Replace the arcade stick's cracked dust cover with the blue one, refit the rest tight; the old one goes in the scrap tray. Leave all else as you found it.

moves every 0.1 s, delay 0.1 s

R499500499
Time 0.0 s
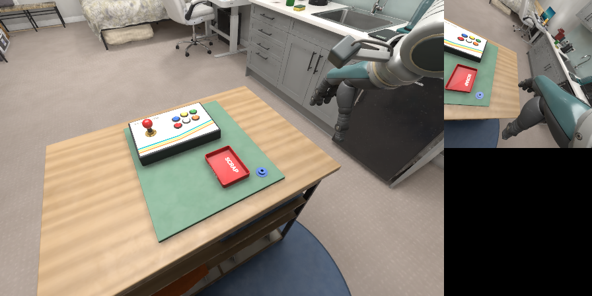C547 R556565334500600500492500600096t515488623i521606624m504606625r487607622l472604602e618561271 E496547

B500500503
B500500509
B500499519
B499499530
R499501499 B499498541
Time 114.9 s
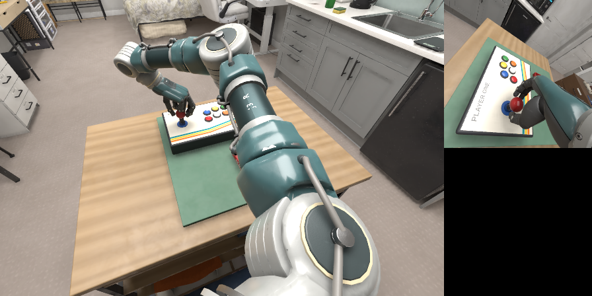C547 R464609395500600500596500526038t514520624i524574626m506574625r490542558l478541553e510541348 E444547

R500500498500444500500m500501500r500499506l500499503
R500500497500445501500e552508503
R500500498500445500500r500501503l500500502
R501500499501445500500r500500502
R500500499501444501500r500500502
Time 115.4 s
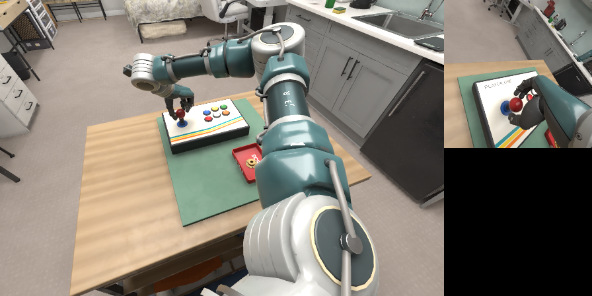C547 R464609394501600499524500597041t514519624i524575626m506575625r490540565l478540558e534543348 E444547

R500500498500444501500l500500502
R500500498500445501500
R501501499500448500500
R501500499500451501500l501499501
R500500499500455501500
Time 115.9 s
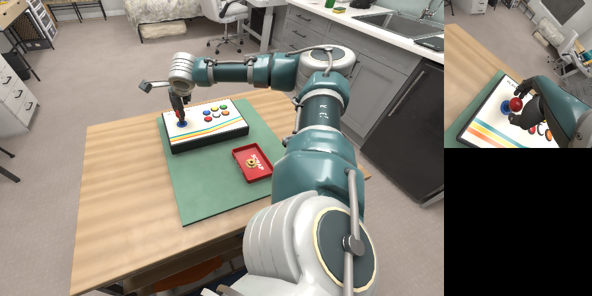C547 R464609394501600500445501584041t514519624i524575626m506575625r490540566l478539559e554550344 E444547

R500500499500458501500
R500501500500460501500
R500500500500460501500
R501500499500459500500
R500499498501457500500
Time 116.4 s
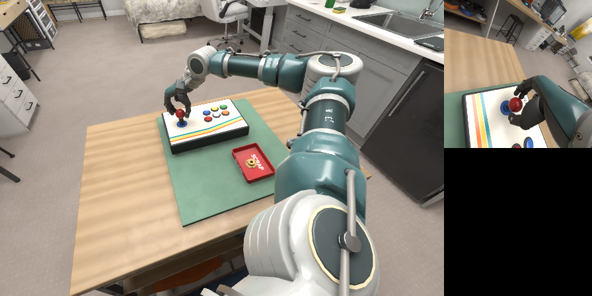C547 R464609395501600500404501528041t514519624i524575626m506575625r490540566l479539560e554552343 E444547

R500500498501453500500e472502511
R500500498500448501500
R500501498500445500500
R500499498500444501500
R500500498500444500500
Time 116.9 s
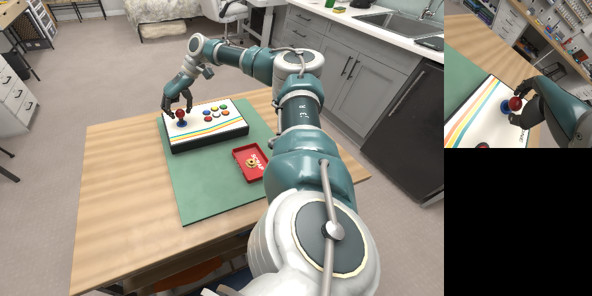C547 R464609395500600501417500445041t514519624i524575626m506575625r490540566l479539560e534553349 E444547

R500500498500447500500
R500500497500465499500
R501499497500485499500
R504499498501497499500
hold
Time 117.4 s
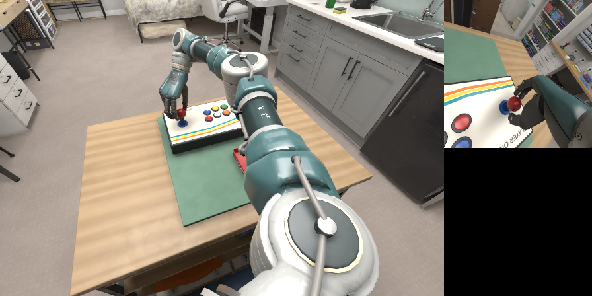C547 R464608395499600500454499411041t514519624i524575626m506575625r490540566l479539560e514555350 E444547

hold
R499500497
hold
hold
Rt501505500i500494500m500495500
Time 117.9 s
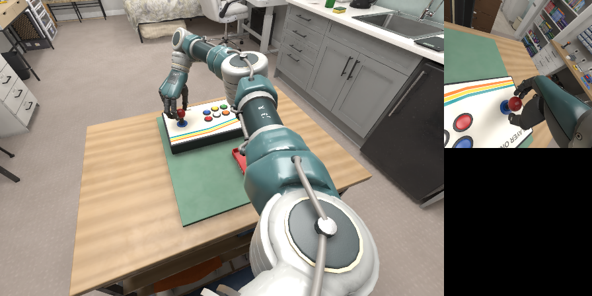C547 R464608394500600500454500411041t514519624i524575626m506575625r490540566l479539560e514555349 E444547

hold
Ri500494500m500495500
Rt500504500i500494500m500495500
Ri500499499m500495500
Rt500504500m500495500
Rt500503499i499495499m500499499
Rt500508498i499492499m500497498r500500498l500501498
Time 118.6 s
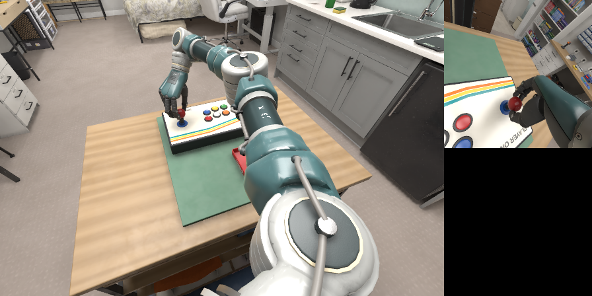C547 R464608394500600500454500411028t515525624i524569626m506568625r490540566l479539559e514555350 E444547

Rt501509498i499491499m500496498r500500497l501500497
Rl501500497
R501501498500512500500r500500497l501500497
R501501498500532500500t501509498r500500497
R502501499500549500500t501512497m500496498l500500498
R502501498500556500500t501513497i499492498m500495498r499500497l500500498
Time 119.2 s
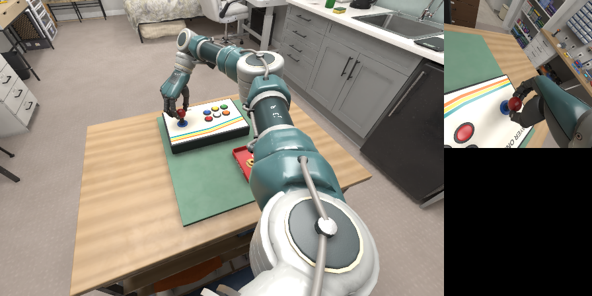C547 R464609395501600500419500441027t514525624i524568626m506567625r491540561l479539555e529554350 E444547

R501501498500556500500t503513497i498491498m500494498l500500498
R500501498501554500500r500501497l500501498
R500501498501551500500l500501498
R500501498500548501500r500501498
R500501498500544501500
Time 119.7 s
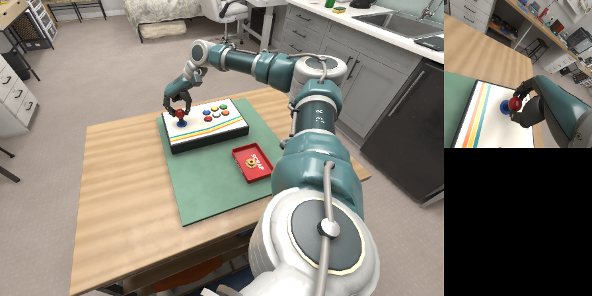C547 R464608395501600500401501517027t514525624i524567626m506567625r490541557l479540552e553554344 E444547

R500501498500543500500r499501499l500501499
R500501498501542500500
R500501498501543500500
R500501498500545500500t504514497r500502499
R499501498500547499500
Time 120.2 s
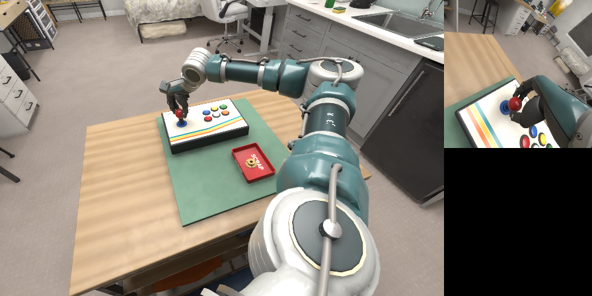C547 R464608394500600499438500578027t514525624i524567626m506567625r490542556l478541551e556555343 E444547

R499501499500550499500
R499501499500554499500
R499501499500557499500
R499501499500557499500
R499501499500557499500
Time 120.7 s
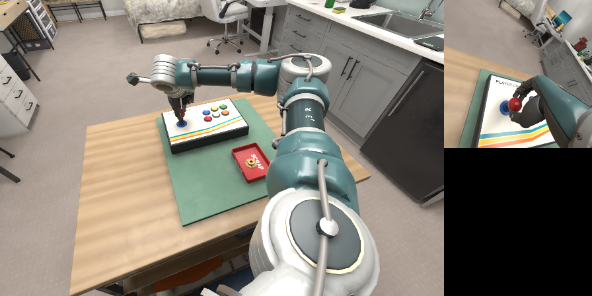C547 R464609395500600499524501597027t514524624i523567626m506566625r490543556l478541551e539554349 E444547

R499501499500557499500
R499501499500557499500
R499501499500557499500
R499501499500557499500t507514497m500496499l500501500
R499502499499557499500
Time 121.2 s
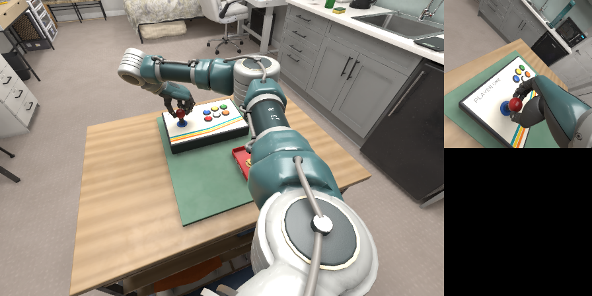C547 R464609395499600500594501535027t513525624i523567626m506566625r490543556l478541551e515557350 E444547

R499501499499557499500
R500501499500557500500e449474488
R499501500500543500500e459484487
R499500500501522500500
R500501500
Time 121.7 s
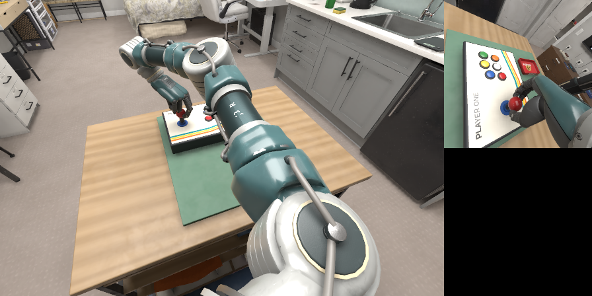C547 R464609395500600500592500460027t515526624i524568626m506568625r490543556l478542551e496548346 E444547

R501501500500501501500i499490497m500493498
hold
R500500498500500500500
hold
hold
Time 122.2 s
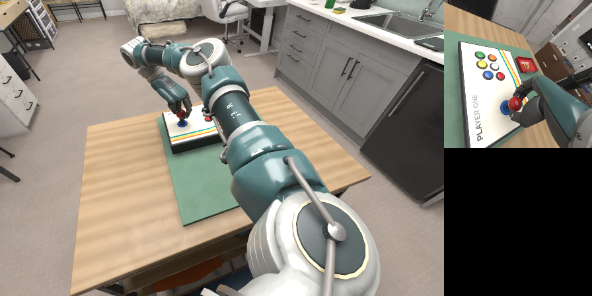C547 R464609394500600500591500459027t516526624i524568626m506567625r490543556l478542551e496548346 E444547

R501500499
R501500498
hold
hold
hold
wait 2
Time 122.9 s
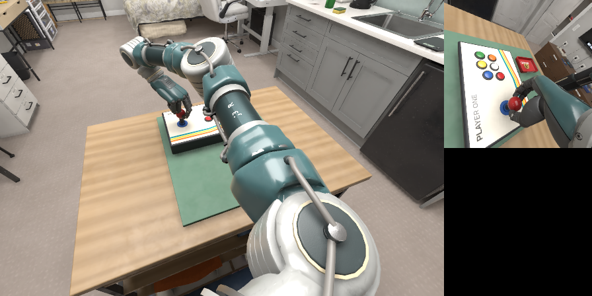C547 R464609394500600500591500459027t516525624i524568626m506566625r490543556l478542551e496548346 E444547

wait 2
R501500498t502513497m500495498
R501500499t501507499i500495499m500497499
R501501500t500501500i500501500m500500501
R501501501500498500500t500499500m500501500
R501501501500497501500t501499500i500502500m500502500
R500501500500486500500t501498500i500502500m500502499
R500500498500467500500t501497500i500503500m500502500
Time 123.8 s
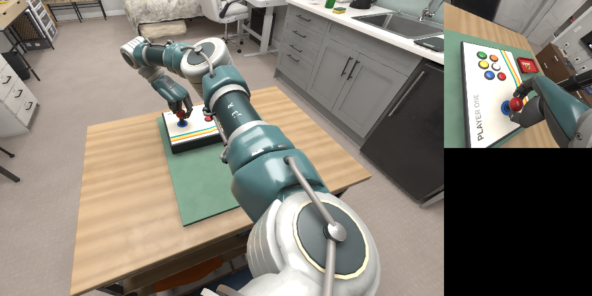C547 R464609395500600500594500466032t516523624i524570626m506570626r490543556l478542551e497547346 E444547

R500499497500451500500t500495500i500505500m500505500r500498503l501498502
R501499498500444501500t499496500i500503500m500505500r500499503l500499503e539478505
R501500498501444500500t499498500r500498506l501498506
R500501497500444500500m500501500r500499504l500499504
R500501498500445500500e549502503
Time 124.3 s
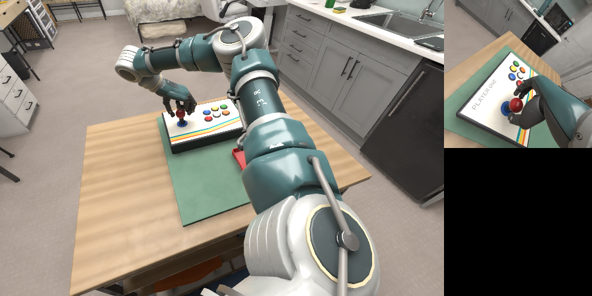C547 R464609395500600499585500553041t515519624i524574626m506576625r490541561l478540556e516539348 E444547

R500501498500445501500r500500502l500500502e553512502
R500500499501445501500r500500502
R501500499501444500500r500500502
R500499499501444500500r500500502l501500501
R500500498500444500500
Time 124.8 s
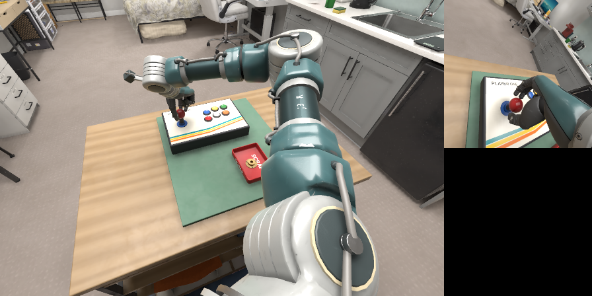C547 R464609394501600500505500600041t515519624i524574626m506575625r490541564l478540558e542546347 E444547

R500500498500446501500
R501500499500450501500r500499501l500499501
R501501499500453501500
R500500500500457501500
R500501500500459501500
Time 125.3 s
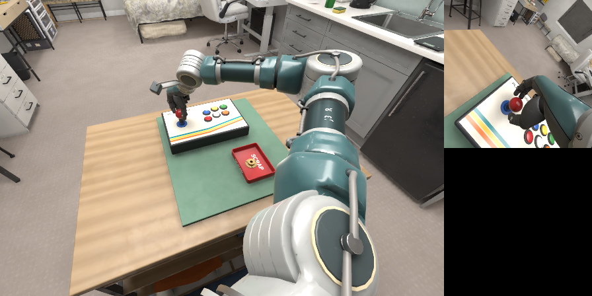C547 R463609394501600500423500564041t515519624i524574626m506575625r490540566l478539560e556552343 E444547

R500500499500460500500
R501500499500459500500
R500499498500458500500
R500500499500455501500
R500500498500451501500
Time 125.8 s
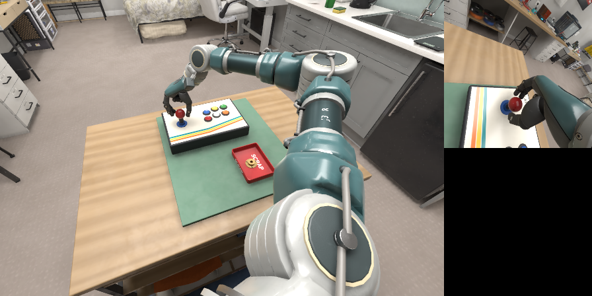C547 R464609395501600500400501497041t515519624i524574626m506575625r490540566l478539560e551552345 E444547

R500500498500447501500
R500500498501445500500
R500500498501444500500
R500500498500443500500
R500499497500455500500
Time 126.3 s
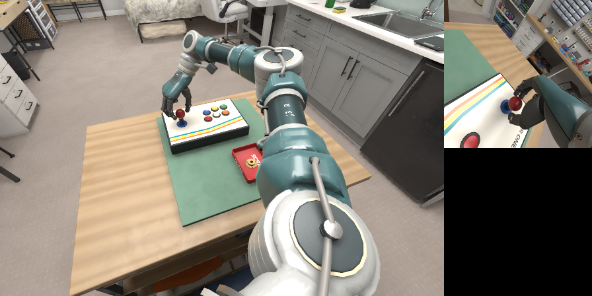C547 R464609395500600501436500423041t515519624i524574626m506575625r490540566l478539560e523553350 E444547

R500499496500476500500
hold
R503500497500499499500
hold
hold
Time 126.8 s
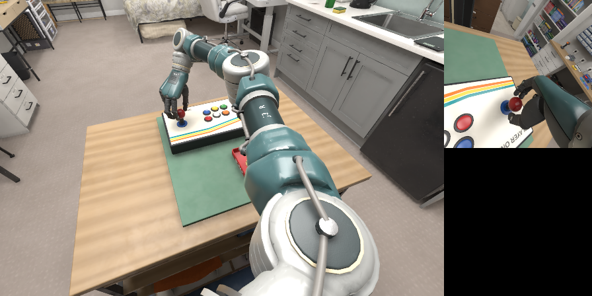C547 R464609394499600500454500411041t515519624i524574626m506575625r490540566l478539560e514554350 E444547

hold
hold
R501500499
hold
hold
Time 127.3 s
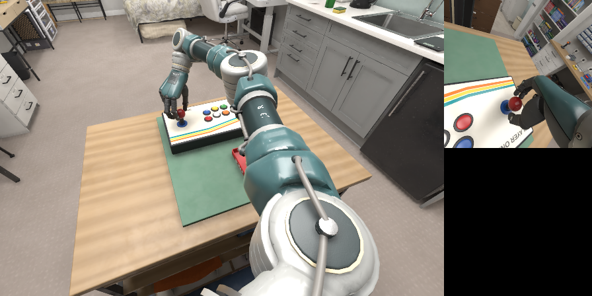C547 R464609395500600500454500411041t515519624i524574626m506575625r490540566l478539560e513554349 E444547

hold
hold
Rt500505500i500494500m500495500
hold
Rt500505500i500493500m500495500
Rt500504500i500498500m500495500
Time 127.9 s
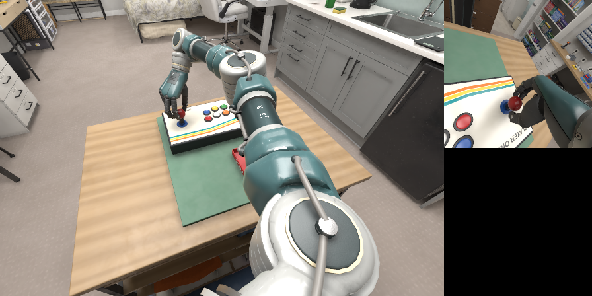C547 R464609395500600500454500411031t515524624i524570626m506570625r490540566l478539560e513554349 E444547

Rt500504500m500495500
Rt500499500m500494500
Rt500503499i499494499m500498499
Rt500509498i499492498m500496498r500500498l501501498
R502501498t501515497i499490498m500494497r500500497
Rt501515496l501501497
R501501498501511500500r500500497
R501501498501532500500i498490497r500500497l500500498e546492501
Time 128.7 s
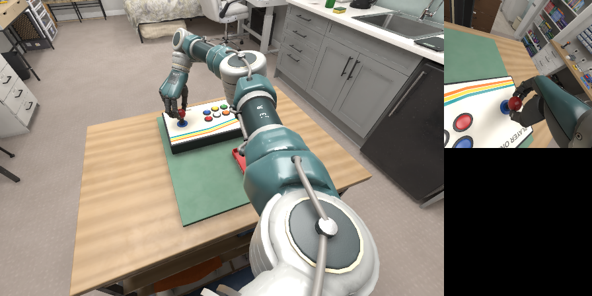C547 R464609395500600500453500412027t515526624i525569626m506567625r490540563l479540557e516554350 E444547

R502500498500549500500t502513497l500500498
R502501498500556500500m500494498r500500497l500500498
R501501498500556500500
R501500498500554501500r500501497l500501498
R500501498500551501500
